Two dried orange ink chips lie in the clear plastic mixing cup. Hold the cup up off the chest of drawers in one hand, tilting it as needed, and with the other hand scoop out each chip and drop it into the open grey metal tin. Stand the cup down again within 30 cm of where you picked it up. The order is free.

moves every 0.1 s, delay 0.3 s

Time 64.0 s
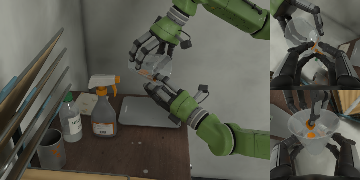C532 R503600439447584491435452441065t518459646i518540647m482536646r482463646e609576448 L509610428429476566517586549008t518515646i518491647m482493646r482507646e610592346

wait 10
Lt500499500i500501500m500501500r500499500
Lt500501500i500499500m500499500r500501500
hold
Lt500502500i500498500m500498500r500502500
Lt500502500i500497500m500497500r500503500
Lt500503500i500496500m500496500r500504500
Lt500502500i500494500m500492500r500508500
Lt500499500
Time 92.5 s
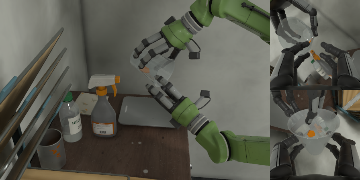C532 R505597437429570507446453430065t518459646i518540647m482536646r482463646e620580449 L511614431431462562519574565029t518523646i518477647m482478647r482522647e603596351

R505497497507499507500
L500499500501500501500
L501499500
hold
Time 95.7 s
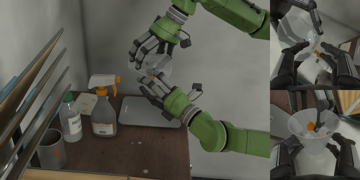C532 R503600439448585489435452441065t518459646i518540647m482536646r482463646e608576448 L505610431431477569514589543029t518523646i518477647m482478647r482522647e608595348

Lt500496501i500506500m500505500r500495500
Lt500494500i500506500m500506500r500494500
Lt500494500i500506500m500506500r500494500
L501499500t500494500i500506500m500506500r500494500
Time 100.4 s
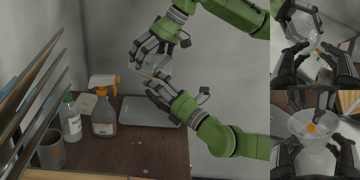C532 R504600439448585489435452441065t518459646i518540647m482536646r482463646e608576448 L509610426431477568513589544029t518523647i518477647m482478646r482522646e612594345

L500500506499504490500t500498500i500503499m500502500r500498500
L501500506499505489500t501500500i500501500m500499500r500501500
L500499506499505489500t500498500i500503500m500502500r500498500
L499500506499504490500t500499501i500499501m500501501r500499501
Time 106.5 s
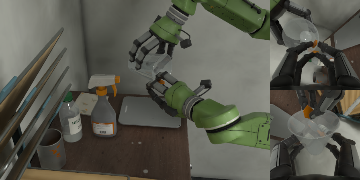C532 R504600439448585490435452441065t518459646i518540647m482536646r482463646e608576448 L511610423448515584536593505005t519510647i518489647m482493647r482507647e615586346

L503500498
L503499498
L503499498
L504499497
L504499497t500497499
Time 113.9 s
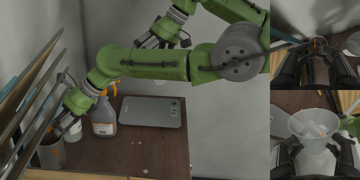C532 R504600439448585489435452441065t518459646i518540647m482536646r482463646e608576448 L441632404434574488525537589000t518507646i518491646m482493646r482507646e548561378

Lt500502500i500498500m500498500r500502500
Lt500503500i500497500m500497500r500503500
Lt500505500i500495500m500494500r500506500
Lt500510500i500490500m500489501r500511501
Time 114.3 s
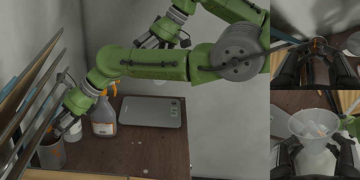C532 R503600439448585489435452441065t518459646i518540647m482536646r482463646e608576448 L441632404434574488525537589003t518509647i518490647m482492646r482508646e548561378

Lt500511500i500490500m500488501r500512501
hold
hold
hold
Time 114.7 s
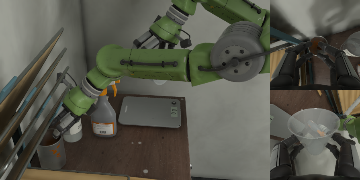C532 R504600439448585489435452441065t518459646i518540647m482536646r482463646e608576448 L441632404434574488525537589018t518517647i518483647m482484646r482516646e548561378

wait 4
L502498499
hold
hold
hold
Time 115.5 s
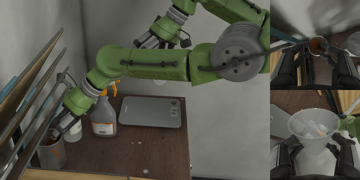C532 R504600439448585489435452441065t518459646i518540647m482536646r482463646e608576448 L441632404434574488525537589029t518523647i518478647m482478647r482522647e548561378

R502500498497504498500 L504490500
R503501497494507495500 L506480501500499500500
R504501496492510493500 L507471503500498500500
R504502494490511491500 L507466503
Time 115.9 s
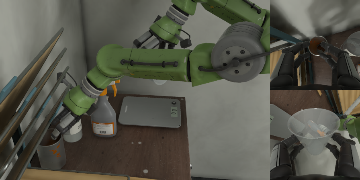C532 R504600439448585489434452442065t518459646i518540647m482536646r482463646e608576448 L441631404434574488525537589029t518523647i518478647m482478647r482522647e549562378

R503504493488512491500 L506464503500498500500
R503506493488512492500 L504465504500497500500
R503507492488512493500 L501469504
R502507491487512494500 L499476504499498500500
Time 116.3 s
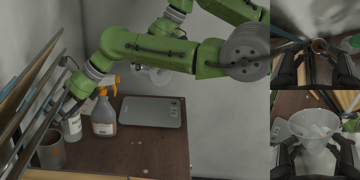C532 R505601437456589485421454460065t518459646i518540647m482536646r482463646e605573448 L444619405434574487524537590029t518523647i518478647m482478647r482522647e553561377

R502509491487512494500 L499486502
R502510490487512494500
R502510489486512495500
R502511489486512496500
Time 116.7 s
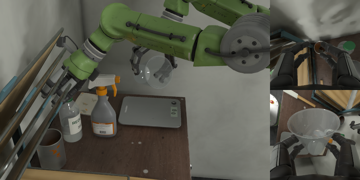C532 R506605433462589476411458484065t518459646i518540647m482536646r482463646e603572448 L444607407435574484521537590029t518523647i518478647m482478647r482522647e553557379

R502512490486512497500
R502513490486512497500
R501514489486512498500
R501515489486513499500
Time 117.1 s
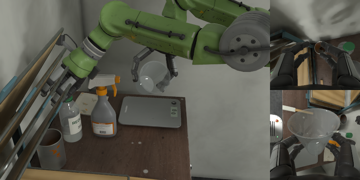C532 R506611428464586463407466512065t518459646i518540647m482536646r482463646e605572448 L444607407435574484521538590029t518523647i518478647m482478647r482522647e552556379

R501515489486513499500
R501516489486512500500
R500517490485512501500
R501519490485512502500
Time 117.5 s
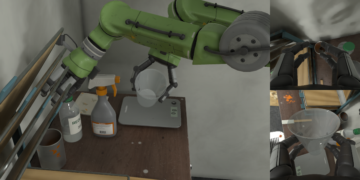C532 R506616424459579454410473533065t518459646i518540647m482536646r482463646e608574448 L444607407435574484521538590029t518523647i518478647m482478647r482522647e552556379

R501520489486512502500
R500521489486512503500
R499523489486512504500
R499525489486512505500
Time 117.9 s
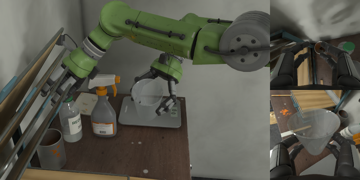C532 R506624419450568446418483554065t518459646i518540647m482536646r482463646e613578448 L444607407435574484521538590029t518523647i518478647m482478647r482522647e552556379

R499529489486513505500
R498534490487512505500
R496539493490510505500
R495542495493508504500
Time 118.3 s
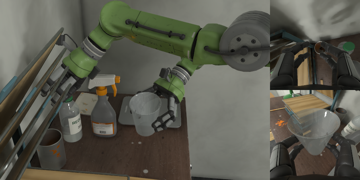C532 R505634415437553443430493571065t518459646i518540647m482536646r482463646e619582448 L444607407435574484521538590029t518523647i518478647m482478647r482522647e552556379

R497532497
R499517498499501501500
R501509499
R501506499
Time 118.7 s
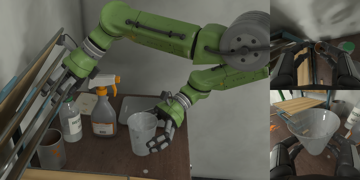C532 R502651412427542446440500580065t518459646i518540647m482536646r482463646e617589448 L444607407435574484521538590029t518523647i518478647m482478647r482522647e552556379

R501503499
hold
hold
hold
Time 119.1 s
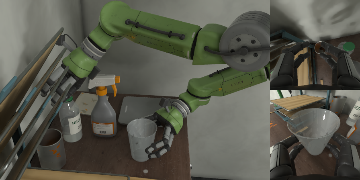C532 R502655412427541446441500580065t518459646i518540647m482536646r482463646e615590448 L444607407435574484521538590029t518523647i518478647m482478647r482522647e552556379

Rt500503500i500495500m500496500r500504500
Rt500499500i500499500m500499500r500501500
Ri500501500m500501500r500499500
Rt500499500i500502500m500502500r500499500
Rt500498500i500502500m500502500r500498500
Rt500497500i500502500m500502500r500497500
Rt500492500i500508500m500511500r500490500
Rt500488500i500513500m500516500r500485500
Rm500514500r500486500
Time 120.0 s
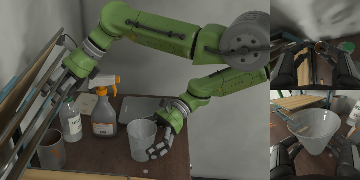C532 R502655412427541446441500580070t518456647i518543647m482539646r482461646e615590448 L444607407435574484521538590029t518523647i518478647m482478647r482522647e552556379

Rt500495500m500508500r500492500
hold
hold
hold
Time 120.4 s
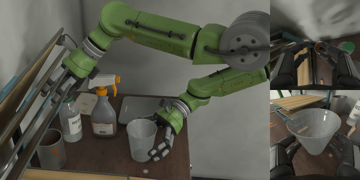C532 R502655412427541446441500580093t518445647i518554647m482553647r482447647e615590448 L444607407435574484521538590029t518523647i518478647m482478647r482522647e552556379

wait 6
R504497501
R510492506
R517486511
R522481514500500501500
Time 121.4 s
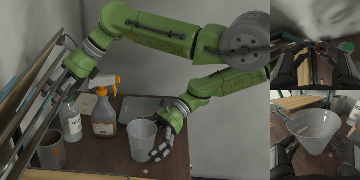C532 R502655412427541446441500580096t518444647i518556647m482555647r482444647e615590448 L444607407435574484521538590029t518523647i518478647m482478647r482522647e552556379

R526478516
R526477517
R524479516
R521482513
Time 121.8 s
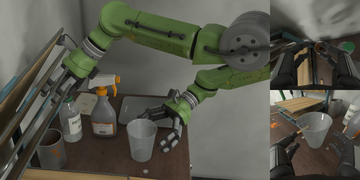C532 R510649418427541446441500580096t518444647i518556647m482555647r482444647e623589448 L444607407435574484521538590029t518523647i518478647m482478647r482522647e552556379

R515487509
R507493504
R503498501
hold
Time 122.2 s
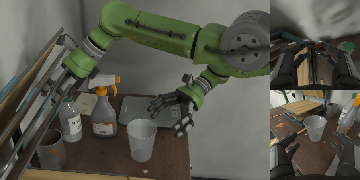C532 R520640425427541446441500580096t518444647i518556647m482555647r482444647e636584443 L444607407435574484521538590029t518523647i518478647m482478647r482522647e552556379

hold
hold
hold
hold
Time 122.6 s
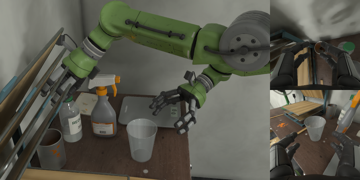C532 R520639425427541446441500580096t518444647i518556647m482555647r482444647e636584443 L444607407435574484521538590029t518523647i518478647m482478647r482522647e552556379

hold
hold
hold
hold
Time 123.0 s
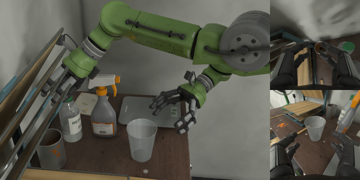C532 R521639425427541446441500580096t518444647i518556647m482555647r482444647e636584443 L444607407435574484521538590029t518523647i518478647m482478647r482522647e552556379

hold
hold
hold
hold
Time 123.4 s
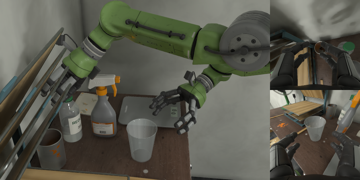C532 R521639425427541446441500580096t518444647i518556647m482555647r482444647e636584443 L444607407435574484521538590029t518523647i518478647m482478647r482522647e552556379

done
